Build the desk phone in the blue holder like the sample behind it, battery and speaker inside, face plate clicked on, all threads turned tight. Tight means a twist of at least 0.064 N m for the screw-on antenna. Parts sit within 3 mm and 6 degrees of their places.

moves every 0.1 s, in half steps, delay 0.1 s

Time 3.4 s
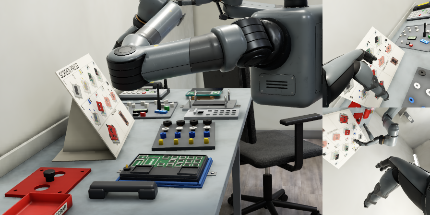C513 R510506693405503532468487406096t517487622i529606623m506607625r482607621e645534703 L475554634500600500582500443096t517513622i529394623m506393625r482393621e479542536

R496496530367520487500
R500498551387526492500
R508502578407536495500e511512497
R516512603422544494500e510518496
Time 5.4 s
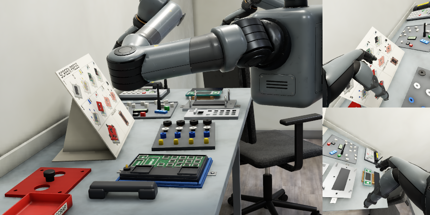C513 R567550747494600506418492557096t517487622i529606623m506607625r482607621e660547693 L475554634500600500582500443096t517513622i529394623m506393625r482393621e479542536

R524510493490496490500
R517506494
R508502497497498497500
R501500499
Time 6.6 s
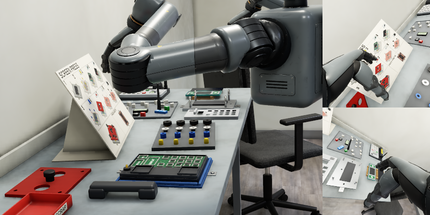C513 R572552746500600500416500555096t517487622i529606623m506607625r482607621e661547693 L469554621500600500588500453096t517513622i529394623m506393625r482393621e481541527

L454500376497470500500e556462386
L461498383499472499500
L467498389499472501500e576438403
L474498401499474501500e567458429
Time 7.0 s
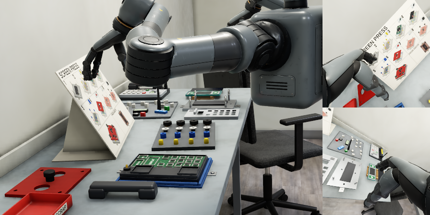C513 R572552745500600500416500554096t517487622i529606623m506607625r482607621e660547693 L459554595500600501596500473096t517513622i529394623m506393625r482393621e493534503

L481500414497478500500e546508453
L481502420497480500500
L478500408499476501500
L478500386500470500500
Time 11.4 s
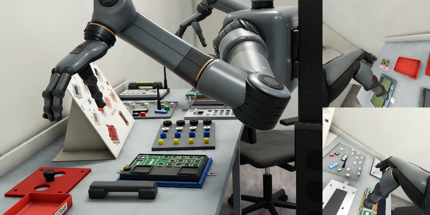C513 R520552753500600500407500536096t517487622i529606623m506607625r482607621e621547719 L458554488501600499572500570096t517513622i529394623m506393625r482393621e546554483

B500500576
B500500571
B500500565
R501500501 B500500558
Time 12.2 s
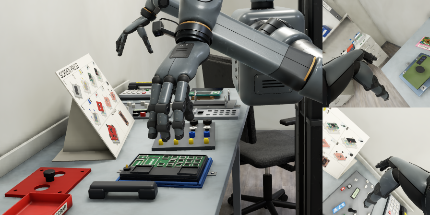C513 R468552721500600500400500500096t517487622i529606623m506607625r482607621e573547725 L505554451501600500542500591096t517513622i529394623m506393625r482393621e592554478

R503500503 L499498501 B500500511
R503500503 L497498503
hold
hold
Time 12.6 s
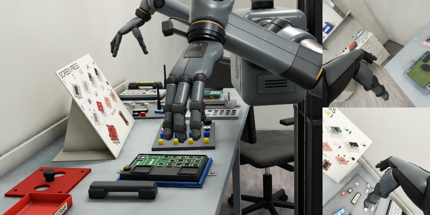C513 R465552718500600500400500497096t517487622i529606623m506607625r482607621e568547725 L510554449501600500539500592096t517513622i529394623m506393625r482393621e596554479

hold
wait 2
Rm500498500
Rm500481499r501490501
Rm500456486r504458495
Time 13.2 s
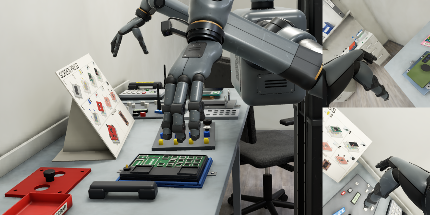C513 R465552718500600500400500497096t517487622i529606623m506607625r482607621e568547725 L509554449501600500540500592096t517513622i529394623m506393625r482393621e596554478

Ri500499500m500444464r505437468
Rm500457457r504448448
Rm500481468r501475453
Rm500495486
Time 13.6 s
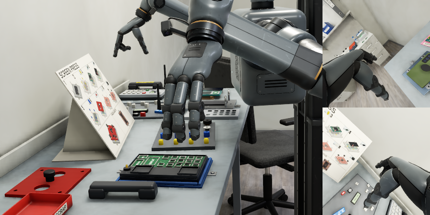C513 R465552718500600500400500497073t517487622i529605624m506549593r487544592e568547725 L509554449501600500540500592096t517513622i529394623m506393625r482393621e596554478

Rm500498494r500500492
Ri500499501m500500495
R501508501500494500500t500506502i499489502
R501520504500482500500t500511502i498483502
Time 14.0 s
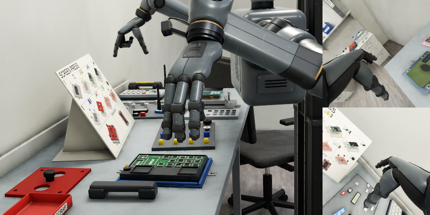C513 R465552718500600500400500497071t517487622i529605624m506543577r487540567e568547725 L509554449501600500540500592096t517513622i529394623m506393625r482393621e596554478

R501536510500468500500t500512501
R502548513500456500500t500512500i499490499
R502560516499446499500t500510499i499491499
R503566517499440499500t500512500i499490500
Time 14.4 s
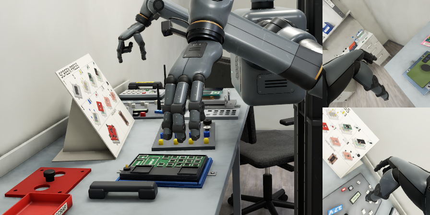C513 R465559720500600500403500476049t517500624i527588625m506544575r487540567e568551724 L509554449501600500540500592096t517513622i529394623m506393625r482393621e596554478

R503568517500438500500t500513500i500495500
R503568517500436500500t500505500i500495500
R503570517500436500500t500503500
R503568517500438500500t500501500
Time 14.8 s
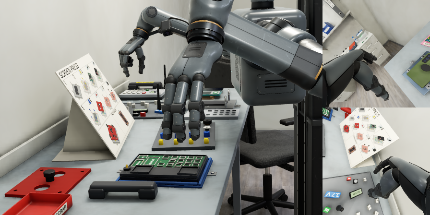C513 R466574723500600500424500436032t517513624i526579625m506544575r487540567e564555723 L509554449501600500540500592096t517513622i529394623m506393625r482393621e596554478

R503566517501442499500t500502500
R502558516501450499500t499500500i500498500
R501550510500462500500t500507500i499492499m500500499r500500498
R501542507501474501500t500502500i500501500m500499500r500500499
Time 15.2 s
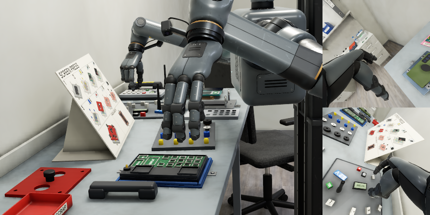C513 R466588727501600500457501410030t517514624i526576625m506544575r487540567e555556722 L509554449501600500540500592096t517513622i529394623m506393625r482393621e596554478

R501528504501486501500i500502500
Rm500500501r500500501
hold
R500500500501500499500
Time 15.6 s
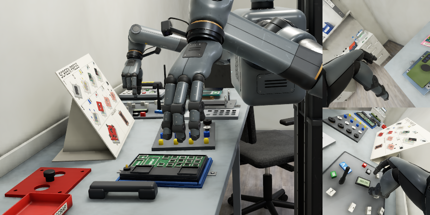C513 R466594728500600501468501405027t517517624i526576625m506543575r487540566e552558721 L509554449501600500540500592096t517513622i529394623m506393625r482393621e596554478

hold
R500500500500500500500
hold
hold
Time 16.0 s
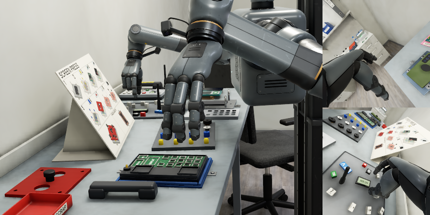C513 R466594728500600501469501405027t517516624i526576625m506544575r487540567e552558721 L509554449501600500540500592096t517513622i529394623m506393625r482393621e596554478

hold
R506514497
R513530493
R515538493
R515538493500498500500
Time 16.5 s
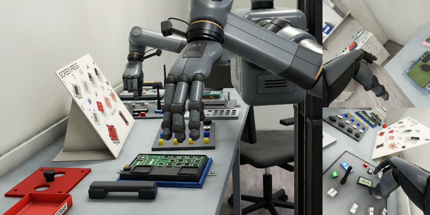C513 R468597727500600501468501405027t517516624i526576625m506544575r487540567e553559721 L509554449501600500540500592096t517513622i529394623m506393625r482393621e596554478

R510534496
R503526497
hold
R500504500
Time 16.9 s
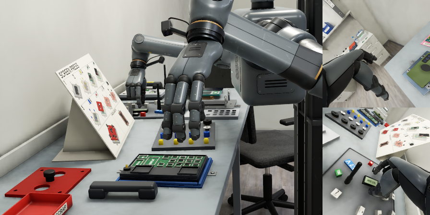C513 R470604726500600501469501405027t517516624i526576625m506544575r487540567e556562720 L509554449501600500540500592096t517513622i529394623m506393625r482393621e596554478

hold
hold
hold
R500504500
R500508500
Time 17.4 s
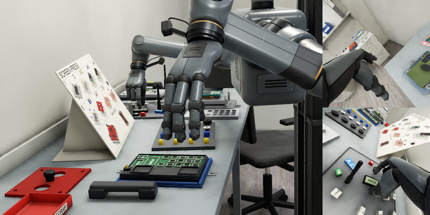C513 R470605726500600501469501405027t517516624i526576625m506544575r487540567e556562720 L509554449501600500540500592096t517513622i529394623m506393625r482393621e596554478

R500510500
R500508500
R500508500
R500508500
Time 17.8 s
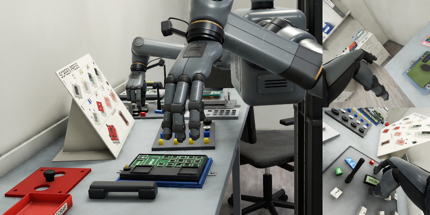C513 R470607726500600501469501405027t517516624i526576625m506544575r487540567e556563720 L509554449501600500540500592096t517513622i529394623m506393625r482393621e596554478

R500508500
R500508500
R500510500
R500510500
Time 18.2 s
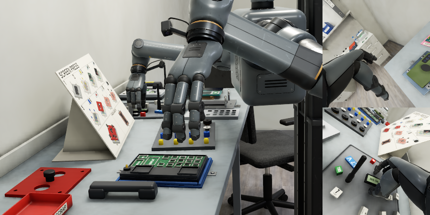C513 R470609726500600501469501405027t517516624i526576625m506544575r487540567e556564719 L509554449501600500540500592096t517513622i529394623m506393625r482393621e596554478

R500508500
R500508500
R500500500
hold
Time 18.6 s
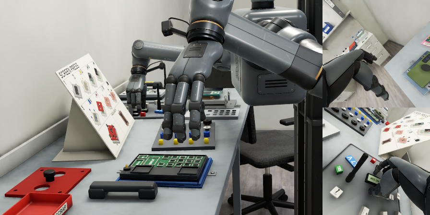C513 R470610726500600501469501405027t517516624i526576625m506544575r487540567e555564719 L509554449501600500540500592096t517513622i529394623m506393625r482393621e596554478

hold
hold
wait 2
R499498499
R496496496
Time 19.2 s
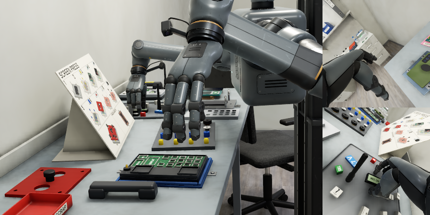C513 R470609726500600501469501405027t517516624i526576625m506544575r487540567e555564719 L509554449501600500540500592096t517513622i529394623m506393625r482393621e596554478

R494498494
R496502496t500503500i500498500
Rt500506500i500496500
Ri500496500
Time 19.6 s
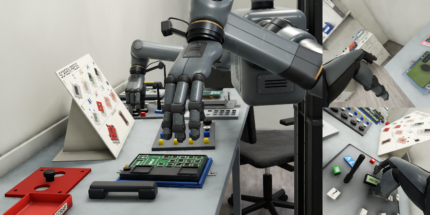C513 R469609725500600501469501405027t517517624i526576625m506544575r487540567e555564719 L509554449501600500540500592096t517513622i529394623m506393625r482393621e596554478

Rt500505500i500496500
Rt500504500i500496500
Rt500504500i500496500
Rt500504500i500496500
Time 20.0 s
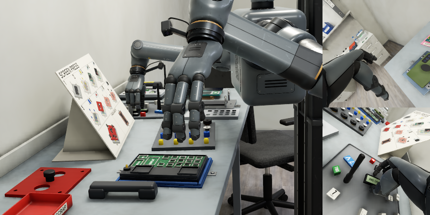C513 R469609725500600501469501405018t517523624i526571625m506544575r487540567e555564719 L509554449501600500540500592096t517513622i529394623m506393625r482393621e596554478

Rt500504500i500496500
Rt500504500i500496500
Rt500501500i500499500
Rt500503499i500497499m500500498r500500498
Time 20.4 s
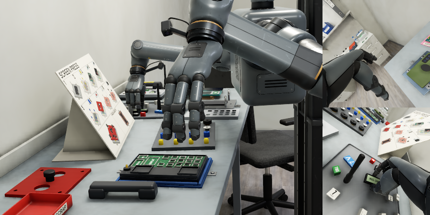C513 R469609725500600501469501405013t517526624i525567625m506544575r487540567e555564719 L509554449501600500540500592096t517513622i529394623m506393625r482393621e596554478

Rm500500497r500500497
Rt501505499i500495499
Rm500500497r500500497
Rm500500497
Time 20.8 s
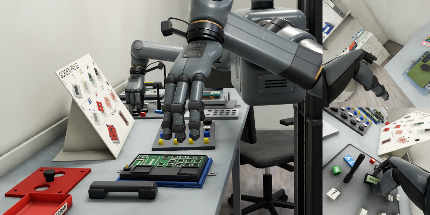C513 R469609725500600501469501405012t517527623i525567625m506544572r487540564e555564719 L509554449501600500540500592096t517513622i529394623m506393625r482393621e596554478

Rm500500497r500501498
hold
R500492500
R500474500
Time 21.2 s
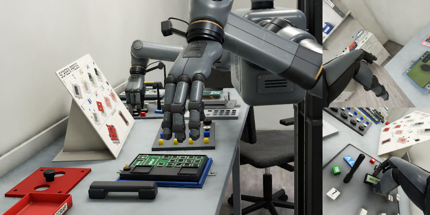C513 R469609725500600501469501405012t517527624i525567625m506544569r487541562e555564719 L509554449501600500540500592096t517513622i529394623m506393625r482393621e596554478

R500450500
R500430500
R500418486500496500500
R504414456500488500500
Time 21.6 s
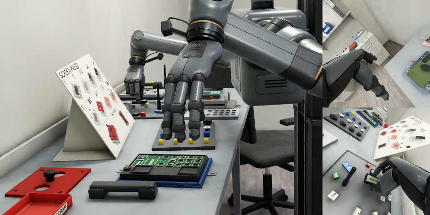C513 R469598725500600501469501405012t517527624i525567625m506544569r487541562e555561720 L509554449501600500540500592096t517513622i529394623m506393625r482393621e596554478

R508428424501480499500
R510460395500474497500
R512486377500470497500e493502499
R512498374500468497500
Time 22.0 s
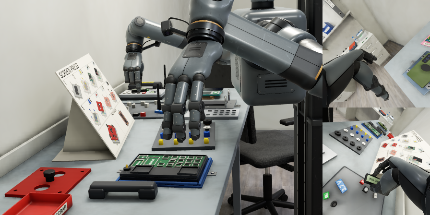C513 R470585707501600502485502401012t517527624i525567625m506544569r487541562e555558721 L509554449501600500540500592096t517513622i529394623m506393625r482393621e596554478

R512500374501468499500
R513500373500468497500
R513500373500468497500
R512500374500468500500
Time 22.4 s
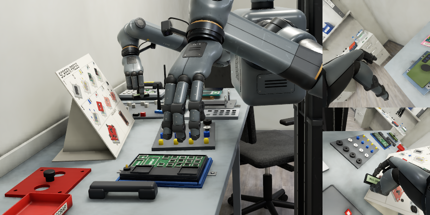C513 R473585679502600504509504400012t517527624i525567625m506544569r487541562e550560720 L509553449501600500540500592096t517513622i529394623m506393625r482393621e596554478

R512500374500468500500
R512500374501468499500
R512500374501468499500
R512500371500468500500e420508455
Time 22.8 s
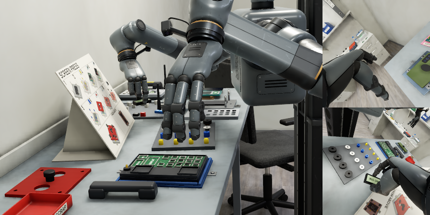C513 R476585652502600507533506406012t517527624i525567625m506544569r487541562e537563715 L509553449501600499540500592096t517513622i529394623m506393625r482393621e596554478

R513500373500468500500e418492455
R513500375500468500500e416496443
R510500375500468500500
R512498374500468500500
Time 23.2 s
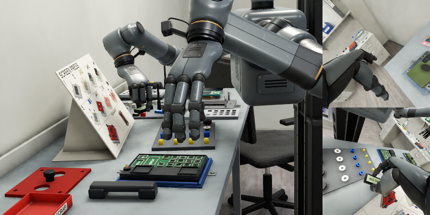C513 R478585625500600509555507416012t517527624i525567625m506544569r487541562e519564704 L509554449501600500540500592096t517513622i529394623m506393625r482393621e596554478

R513498373500468500500
R512500374501468501500e426478407
R512500374501468501500e430466400
R512500374501468501500e441472389
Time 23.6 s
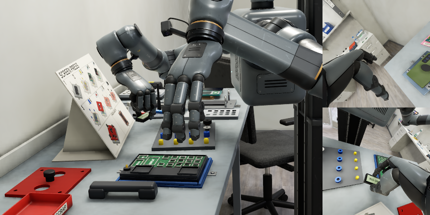C513 R481585598498599511573509432012t517527624i525567625m506544569r487541562e502563684 L509554449501600500540500592096t517513622i529394623m506393625r482393621e596554478

R512502377500470500500
R512510383500472500500
R511520401499476501500
R506530428499482501500
